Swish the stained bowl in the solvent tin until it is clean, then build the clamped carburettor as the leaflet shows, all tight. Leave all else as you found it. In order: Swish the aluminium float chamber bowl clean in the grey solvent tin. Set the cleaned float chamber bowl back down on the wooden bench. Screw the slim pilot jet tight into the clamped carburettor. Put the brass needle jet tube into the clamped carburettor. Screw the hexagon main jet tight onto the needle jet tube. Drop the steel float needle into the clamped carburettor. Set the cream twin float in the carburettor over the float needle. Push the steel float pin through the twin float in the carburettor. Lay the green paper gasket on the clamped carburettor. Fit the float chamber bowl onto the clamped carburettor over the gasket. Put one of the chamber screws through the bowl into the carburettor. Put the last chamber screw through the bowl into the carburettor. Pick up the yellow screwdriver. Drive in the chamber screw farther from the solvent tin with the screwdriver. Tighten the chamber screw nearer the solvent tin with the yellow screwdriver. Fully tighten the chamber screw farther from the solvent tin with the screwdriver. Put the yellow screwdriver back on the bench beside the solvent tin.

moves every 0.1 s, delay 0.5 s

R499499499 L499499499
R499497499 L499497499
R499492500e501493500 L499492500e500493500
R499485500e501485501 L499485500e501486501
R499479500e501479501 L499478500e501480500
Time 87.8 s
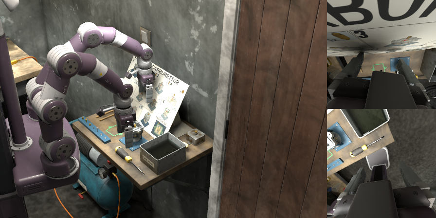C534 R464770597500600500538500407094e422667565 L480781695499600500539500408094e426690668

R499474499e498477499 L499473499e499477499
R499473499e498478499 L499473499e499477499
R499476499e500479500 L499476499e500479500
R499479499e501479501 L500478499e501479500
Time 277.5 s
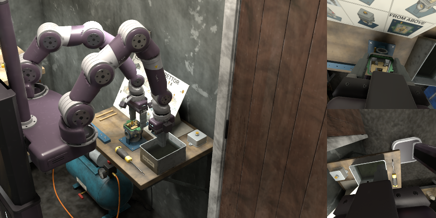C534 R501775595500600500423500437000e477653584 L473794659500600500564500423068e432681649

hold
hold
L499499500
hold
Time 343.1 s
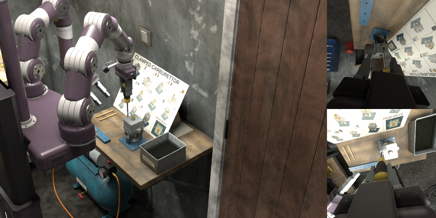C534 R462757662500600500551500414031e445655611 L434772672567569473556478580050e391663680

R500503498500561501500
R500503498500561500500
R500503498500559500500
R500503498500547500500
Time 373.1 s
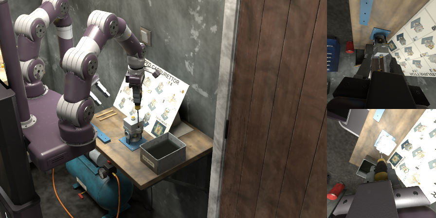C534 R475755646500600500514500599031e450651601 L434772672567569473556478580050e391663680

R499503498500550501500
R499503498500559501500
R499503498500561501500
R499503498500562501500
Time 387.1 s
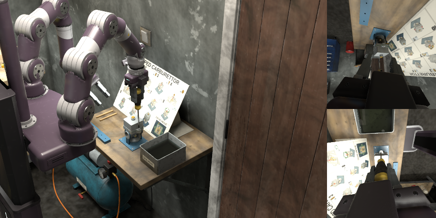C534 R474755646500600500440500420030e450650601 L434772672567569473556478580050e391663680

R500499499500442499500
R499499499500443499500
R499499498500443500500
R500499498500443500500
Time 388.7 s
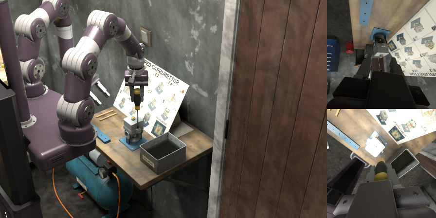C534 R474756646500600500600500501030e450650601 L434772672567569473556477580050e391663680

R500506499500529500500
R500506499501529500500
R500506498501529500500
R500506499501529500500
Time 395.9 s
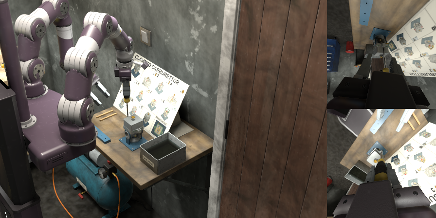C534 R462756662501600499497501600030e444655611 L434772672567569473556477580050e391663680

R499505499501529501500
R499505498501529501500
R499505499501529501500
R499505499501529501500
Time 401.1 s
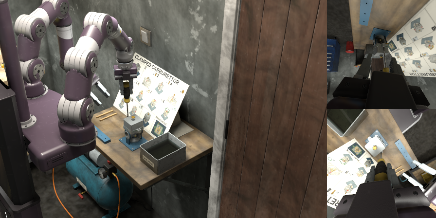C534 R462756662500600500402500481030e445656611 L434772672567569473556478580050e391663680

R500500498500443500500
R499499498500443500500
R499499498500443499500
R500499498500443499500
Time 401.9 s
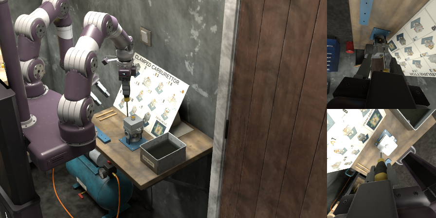C534 R461755662499600500508500400030e445655610 L434772672567569473556478580050e391663680

R500499498500443499500
R500499499500442499500
R500499499500447500500
R500499498500466500500
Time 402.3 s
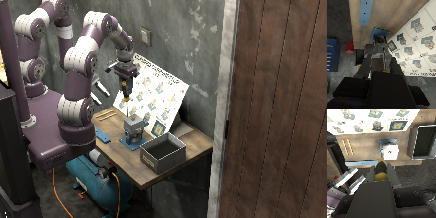C534 R461755662499600500579501439030e445655610 L434772672567569473556478580050e391663680

R500499498
hold
R499499499500500500500
hold
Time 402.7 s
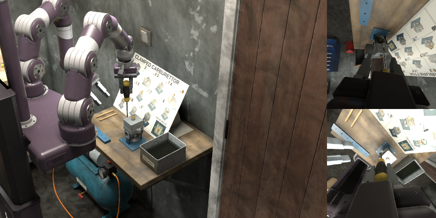C534 R462755662500600499598500518030e444655610 L434772672567569473556478580050e391663680

R500501499500506500500
R500503499501511500500
R500504499501514500500
R500504499500515500500
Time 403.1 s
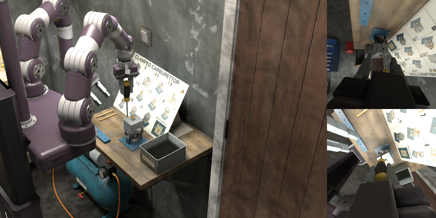C534 R462755662500600499593500537030e444655610 L434772672567569473556478580050e391663680

R500504498500520500500
R500505498500525500500
R500505498500529500500
R500505499500529500500
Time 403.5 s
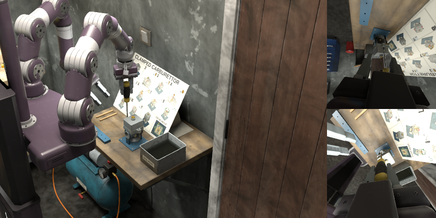C534 R462756662500600500596500528030e445655611 L434772672567569473556478580050e391663680

R500505499500529500500
R500505498501529500500
R500505498501529500500
R500505499501529500500
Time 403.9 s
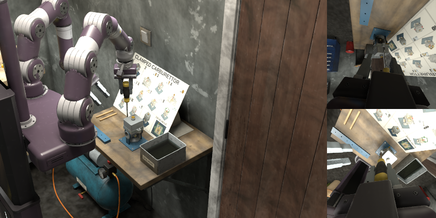C534 R461756662500600500600500496030e445656611 L434772672567569473556477580050e391663680

R500505499500529500500
R500504499501529500500
R499503499501529501500
R499503499501529501500
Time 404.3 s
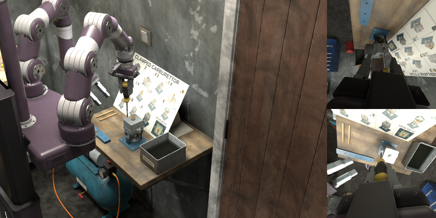C534 R461756662500600500590500456030e445656611 L434772672567569473556477580050e391663680

R499503499501529501500
R499503499501529501500
R499503500501530500500
R499503500501529500500
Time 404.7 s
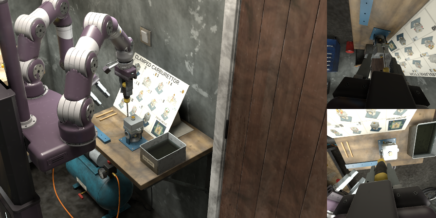C534 R462757662500600499564499423030e445656611 L434772672567569473556477580050e391663680

R500502499501529501500
R500502499502529501500
R500502499502532500500
R500502499501531500500
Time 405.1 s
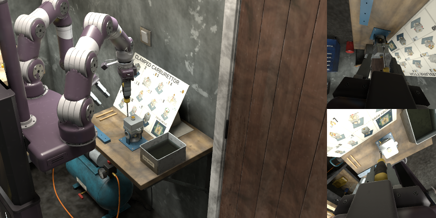C534 R462757662500600499527499404030e445656611 L434772672567569473556477580050e391663680

R500502500501525500500
R500502500501518500500
R500502499501514500500
R500502499502514500500
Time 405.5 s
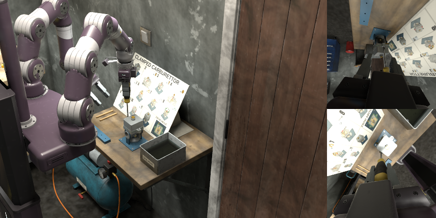C534 R462757662500600499489499401030e445656611 L434772672567569473556477580050e391663680

R500502499501514500500
R500502499501514500500
R500502499501514500500
R500502499501514500500
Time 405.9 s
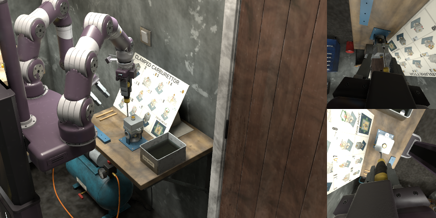C534 R462757662500600499463499407030e445656611 L434772672567569473556477580050e391663680

R500502499501514500500
R500502499501514500500
R500502499501514500500
R500502499501514500500
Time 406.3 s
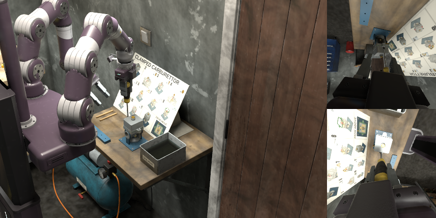C534 R462757662500600500450499413030e445656611 L434772672567569473556477580050e391663680

R500502499501515499500
R500502499501515499500
R500502499501514500500
R501502499501514500500
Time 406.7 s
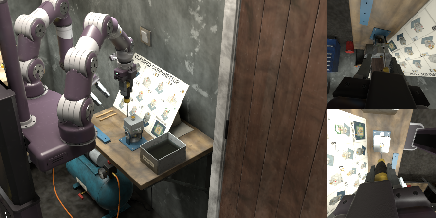C534 R462757662500600500439499421030e445656611 L434772672567569473556477580050e391663680

R501502499501515500500
R500502499501515500500
R500502499501515499500
R500502499501515499500
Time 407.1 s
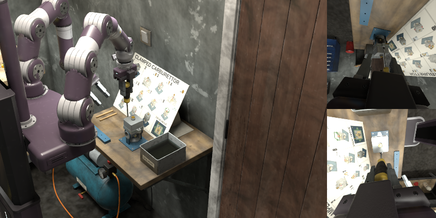C534 R461757662500600500428500430030e445656611 L434772672567569473556477580050e391663680

R500502499501515500500
R501502499501515500500
R501502499501515500500
R500502499501515500500
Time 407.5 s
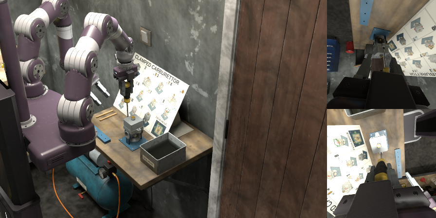C534 R462757662500600500420500440030e445656611 L434772672567569473556477580050e391663680

R500502499501515499500
R500502499501515499500
R501502498501515500500
R501502498501515500500
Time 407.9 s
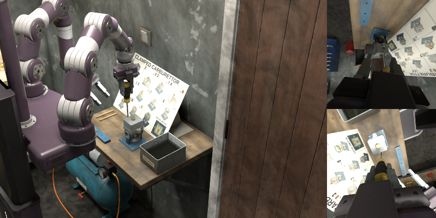C534 R462757662500600500412500452030e445656611 L434772672567569473556477580050e391663680

R501502499500516500500
R500502499500516500500
R500502498500515499500
R500499499500499500500
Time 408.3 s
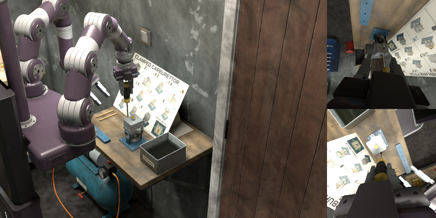C534 R461757663500600500407500464030e445656611 L434772672567569473556477580050e391663680

hold
hold
hold
hold
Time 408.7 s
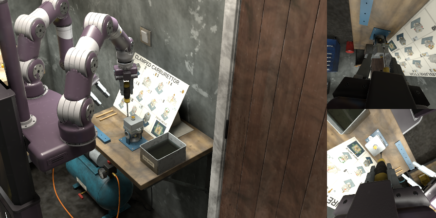C534 R462757663500600500402500478030e445656611 L434772672567569473556478580050e391663680

R499489498
R499480498501498500500
R499481497503492500500
R498490494505484501500
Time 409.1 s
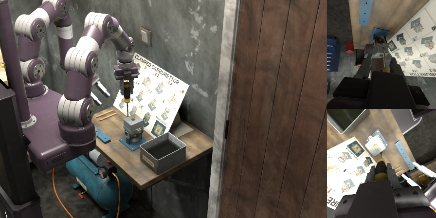C534 R462757663499600499403499476030e445656611 L434772672567569473556478580050e391663680

R496500492507476502500
R495506492509470503500
R494509490510466503500
R494509490511464503500
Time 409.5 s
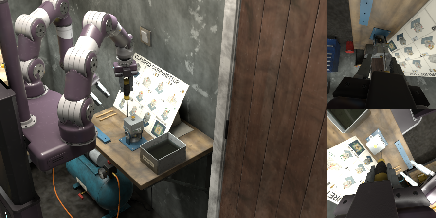C534 R462752663500600501404500473030e444654609 L434772672567569473556478580050e391663680

R493509489513463502500
R493509489514463500500
R493509489515464498500
R493508489516464497500
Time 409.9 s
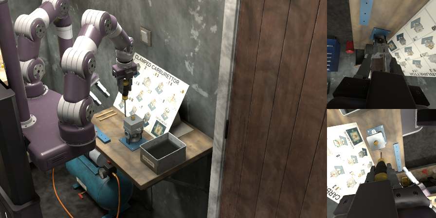C534 R460753660494599511420502440030e444651604 L434772672567569473556478580050e391663680

R493508489517465496500
R494508489518465495500
R493508489518465494500
R493506489518466493500
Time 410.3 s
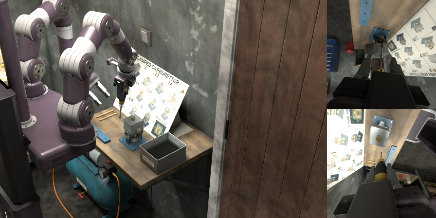C534 R457757656483596523460515410030e446651600 L434772672567569473556478580050e391663680

R492504487520467492500
R492502486521468491500e504508488
R492500486521469490500e508502495 Le501500500
R492499486521470490500 L500499497
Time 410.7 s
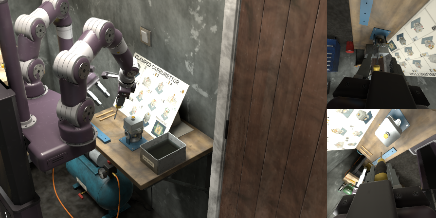C534 R454761652474589536509539409030e448655594 L434772672567569473556478580050e391663680

R493503487521472490500 L501497488
R493509488518476491500 L501493475
R495516491511485494500 L503489463
R498521495 L504488457
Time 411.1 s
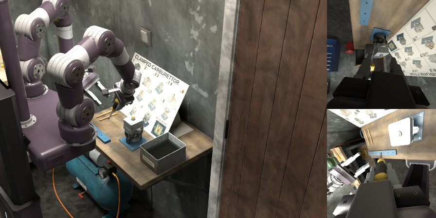C534 R451763647464581546552559438030e448659588 L434772672567569473556478580050e391663680

R500515498 L503489461
R500505499501500500500 L502492471
L501495483
R499499500
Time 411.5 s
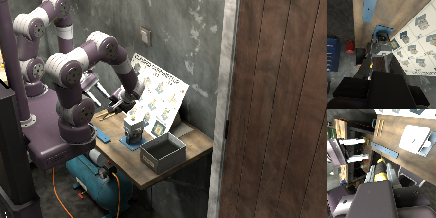C534 R448766643455572552575562478030e451663585 L435770665567569473556477580050e393662677

L499499499
hold
hold
hold
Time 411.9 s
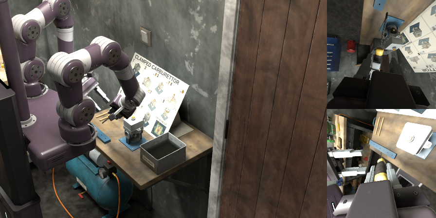C534 R448771642454572553576562482030e453668587 L437767651567570473556477580050e396658666

hold
R500499500
hold
hold
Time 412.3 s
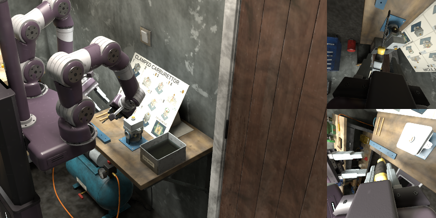C534 R448771642455572553576562482030e453669587 L437766650567569473556478580050e396657665

R499499499
hold
L503502497
L509508495
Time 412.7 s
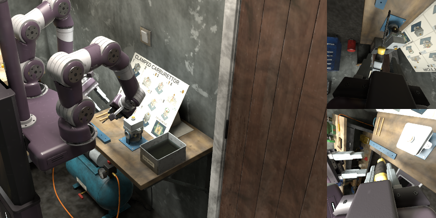C534 R448771642455572553576562482030e453669587 L437766650567569473556478580050e396657665

L514513493500500500496
L515515492
L515515492500500500496
L513513493
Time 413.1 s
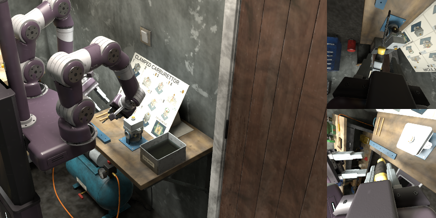C534 R448771642455572553576562482030e453669587 L437766650567569473556478580050e396657665

L509509495
hold
hold
hold
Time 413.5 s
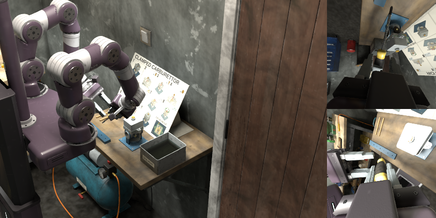C534 R448771642455572553576562482030e453668587 L443772648566569473556478580042e403662664

hold
hold
L498499500
hold
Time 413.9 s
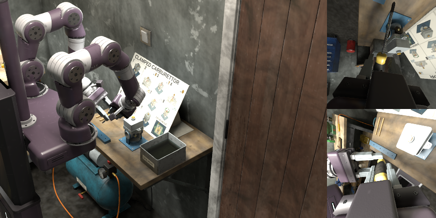C534 R448771642455572553576562482030e453669587 L446776646567569473556478580042e408666663

hold
hold
L500500499500500500460
L500500499500500500460
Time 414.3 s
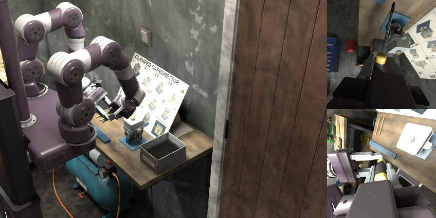C534 R448771642455572553576562482030e453669587 L446776646567569473556478580042e407666663

L499499500500500500460
L499499500500500499490
L499499500500500499490
L499499500500500500490
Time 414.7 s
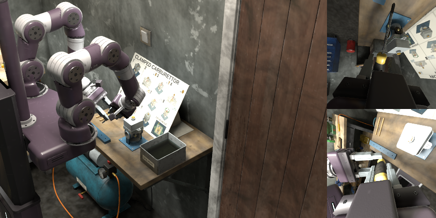C534 R448771642455572553576562482030e453669587 L446775647567569473556478580042e407666663

hold
hold
hold
hold
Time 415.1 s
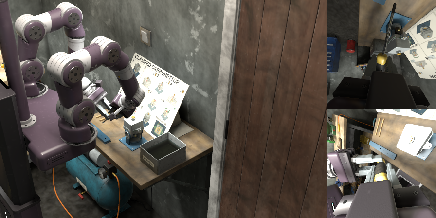C534 R448771642455572553577562482030e452668587 L446776646567569472556478580028e407667663

L499499499
hold
hold
hold
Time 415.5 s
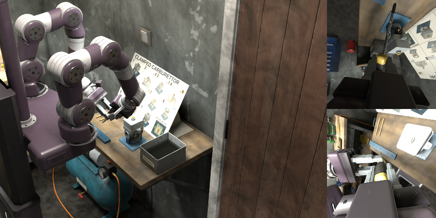C534 R448771642455572553576562481030e452669587 L446776646566569472556478580028e407667663

R499499499500500500525
hold
hold
hold
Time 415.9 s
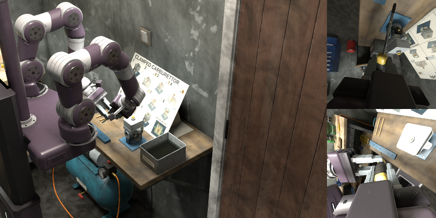C534 R448771642455572553576562482030e453669587 L446776646566569472556478580028e407667663

R503494495
R508485489
R515477481
R520473475499500499503
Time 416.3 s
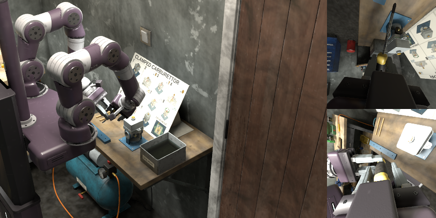C534 R448771642455572553576562481055e452668587 L446776646567569472556478580028e407667663

R527480469495500496517
R535497464490499492500
R542509461487499489508 L500499499503503500500
R545514459485500488500 L502500497507508499500
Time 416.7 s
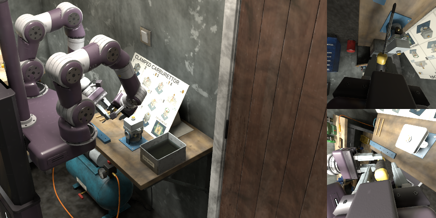C534 R451767639455572553576562481055e453666585 L446776646566569472556478580028e407667663

R545515458484500487500 L504500494514514499500
R545515458484500487500 L504500491522520500500
R545514458484500487500 L505501490529524501500
R546514456484500486500 L506501491534526502500
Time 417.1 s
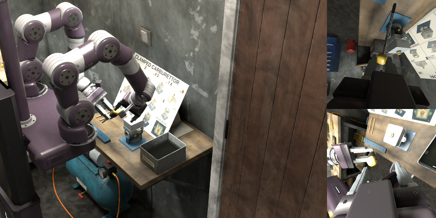C534 R464762626460579547581554477080e454659578 L446776646566569472556478579028e407667663

R545514457484500486500 L506501492536528503500
R545513459485500487500 L506500492536529504500
R539511464486500488500 L505500492533530505500e491496469
R531508471489500490500 L505499490529531506500e498497478
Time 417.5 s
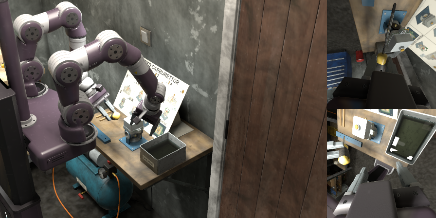C534 R483768609475592529588534467080e459658575 L447776644560576476572461557028e408664657

R520504482492500493500 L505499490523533506500e506497485
R509501492 L506499489518535506500
L506500489515536506500
L507500489514536505500
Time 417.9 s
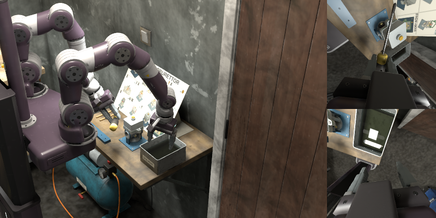C534 R502774592492599509592511463080e466660574 L451777641550587495587450499028e405660642

L506500488513536505500
L506500488512536505500
L506499488512537506500
L506499488513537506500
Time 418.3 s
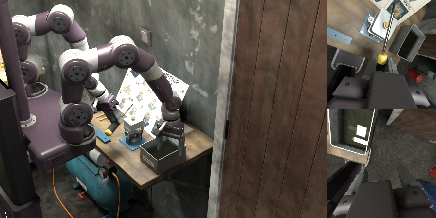C534 R509776586499600500593501463080e470662573 L453777636541591501576467444028e406659635

L506500489513537506500
L505500490513536506500
L505500490513536506500
L506499489513537507500
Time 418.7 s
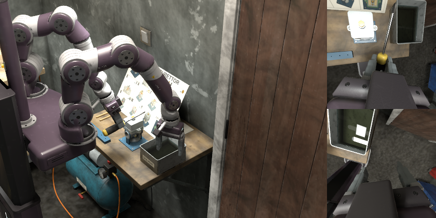C534 R509776586500600500593500463080e469662573 L457778631533594499537486408028e409659632

L505500489512537508500
R499499500 L505501490510537509500
L505513491507532508500
L503533494505523506500
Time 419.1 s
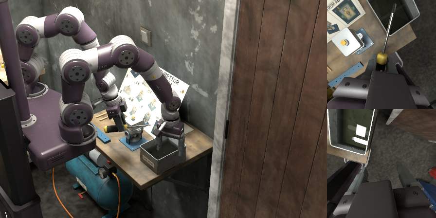C534 R509776586500600500593500463080e469662573 L460778627523597502485505401028e416659629

L501548497502513503500
L499554499500506500500
L498548500
L497538500500500499500
